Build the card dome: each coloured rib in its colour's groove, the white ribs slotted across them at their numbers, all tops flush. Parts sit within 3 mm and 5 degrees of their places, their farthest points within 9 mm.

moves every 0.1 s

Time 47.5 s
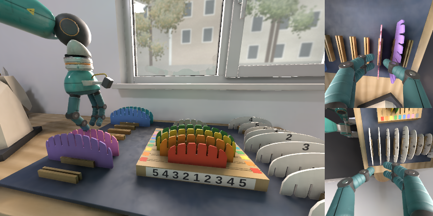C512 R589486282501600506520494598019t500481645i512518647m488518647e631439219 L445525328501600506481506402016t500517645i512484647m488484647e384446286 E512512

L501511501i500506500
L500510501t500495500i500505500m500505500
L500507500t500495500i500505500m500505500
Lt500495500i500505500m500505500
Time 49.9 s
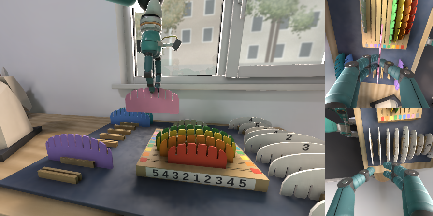C512 R589486282501600506520494598019t500481645i512518647m488518647e631439219 L493498338501600506483506402000t500508645i512493646m488493646e422437305 E512512

L552501511501499499500e550502509
L551501510e551501505
L551502511
L547511510
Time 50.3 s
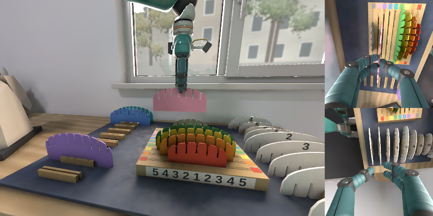C512 R589486282501600506520494598019t500481645i512518647m488518647e631439219 L515499343501600506484506401000t500508645i512493646m488493646e445438308 E512512

L540522508
L525536505501499500500
L510542503
L501538501
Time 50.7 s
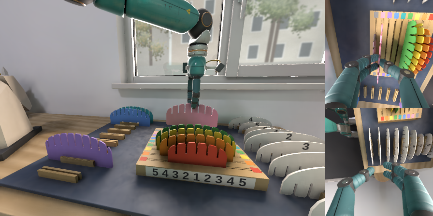C512 R589486282501600506520494598019t500481645i512518647m488518647e631439219 L525514345501600506485506401000t500508645i512493646m488493646e458447309 E512512

L499526500
L500513500
hold
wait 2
L500500500
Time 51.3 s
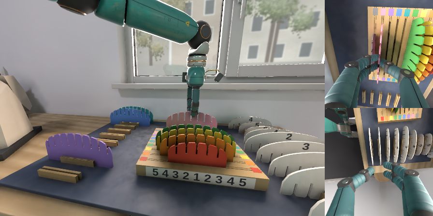C512 R589486282501600506520494598019t500481645i512518647m488518647e631439219 L525519345501600506485507401000t500508645i512493646m488493646e457451310 E512512

L502501500501499502500
L502503500502499503500
L501505499
L500506499500500501500
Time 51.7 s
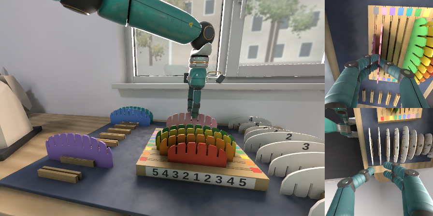C512 R589486282501600506520494598019t500481645i512518647m488518647e631439219 L525521345498600508486508401000t500508645i512493646m488493646e459451310 E512512

L501505500
L502504500
L501504500500500499500
L499504500500500498500
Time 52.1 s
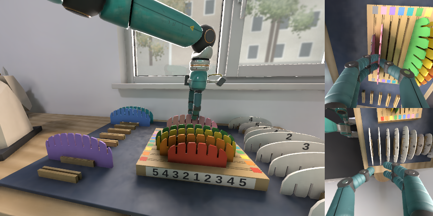C512 R589486282501600506520494598019t500481645i512518647m488518647e631439219 L526523345498600508486507401000t500508645i512493646m488493646e460452310 E512512

L498505500
L498505500499500498500
L499505500
hold
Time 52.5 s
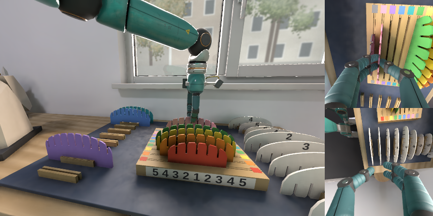C512 R589486282501600506520494598019t500481645i512518647m488518647e631439219 L525525345501600507486507401000t500508645i512493646m488493646e458453310 E512512

L500501500
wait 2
Lt500494497i500504498m500504498
L500499500t500498499i500501499m500501499
L500496500t500501500i500499500m500499500
